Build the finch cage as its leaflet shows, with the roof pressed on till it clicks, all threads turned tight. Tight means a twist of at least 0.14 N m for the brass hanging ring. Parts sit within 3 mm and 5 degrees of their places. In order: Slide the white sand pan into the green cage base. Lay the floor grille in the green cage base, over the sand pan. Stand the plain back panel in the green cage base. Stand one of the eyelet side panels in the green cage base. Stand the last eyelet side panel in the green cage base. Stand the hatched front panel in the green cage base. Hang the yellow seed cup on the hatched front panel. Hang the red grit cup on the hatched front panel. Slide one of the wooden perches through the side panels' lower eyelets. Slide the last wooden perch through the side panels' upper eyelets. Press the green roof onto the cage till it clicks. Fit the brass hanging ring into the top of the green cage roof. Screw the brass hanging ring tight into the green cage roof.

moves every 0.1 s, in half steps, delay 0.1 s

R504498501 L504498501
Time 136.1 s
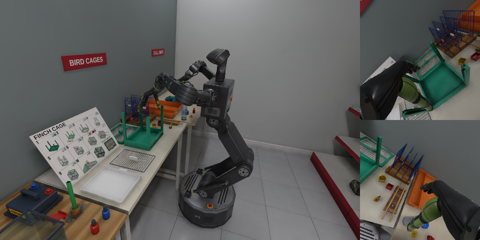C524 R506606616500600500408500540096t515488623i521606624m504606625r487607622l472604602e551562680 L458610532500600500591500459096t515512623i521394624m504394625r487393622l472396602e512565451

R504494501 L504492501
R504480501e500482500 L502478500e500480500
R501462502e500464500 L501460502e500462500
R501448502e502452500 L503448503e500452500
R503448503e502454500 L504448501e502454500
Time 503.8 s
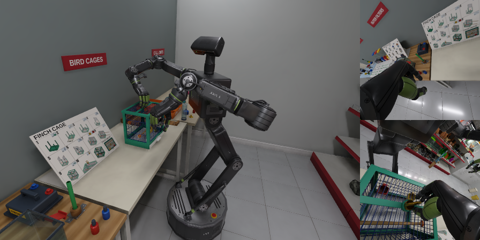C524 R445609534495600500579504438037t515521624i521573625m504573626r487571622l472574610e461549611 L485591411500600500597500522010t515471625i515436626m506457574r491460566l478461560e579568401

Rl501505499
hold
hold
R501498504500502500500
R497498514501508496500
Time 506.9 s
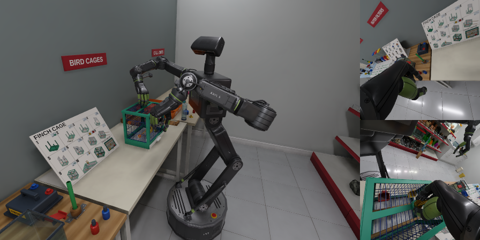C524 R446609542500600500555500416018t516529625i521561626m504564626r488557622l472558609e466552624 L485591411500600500597500522010t515471625i515436626m506457574r491460566l478461560e579568401

R502498500498502500500t502529488i499483493m500491496
R502498500500508500500t503531487i498482493m500490496
R500498500500512500500t503533485i498481492m501489495
R500498500500514502500t503534484i499480492m501488495
R500498500500516502500
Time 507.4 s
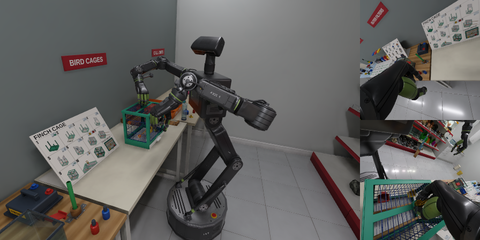C524 R446609542500600499548499413016t516531624i521560626m504564625r488557622l472558609e467552626 L485591411500600500597500522010t515471625i515436626m506457574r491460566l478461560e579568401

R500498500502516500500
R500498498502514500500i497483493e507486504
R500498498501514502500
R500498498501514502500
R499498498500512502500
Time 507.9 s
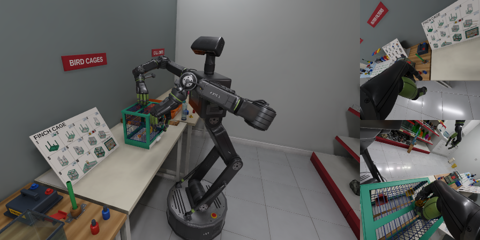C524 R446609542500600500537499407016t512531624i523558625m504565625r488557622l472558609e469550628 L485591411500600500597500522010t515471625i515436626m506457574r491460566l478461560e578569401

Rt508533485m500486494
R500498500502506500500
R500498500502506500500
R500498500501506502500
R502498500500500500500
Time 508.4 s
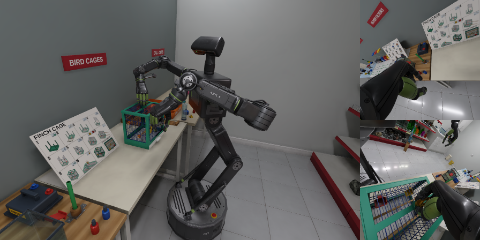C524 R446609542501600499532499405015t512532624i523558625m504566625r488557622l472558609e470550629 L485591411500600500597500522010t515471625i515436626m506457574r491460566l478461560e579569401

Rt510533485m501485494
R502498500
hold
hold
Rt510533485i497483492
R504498501502504500500
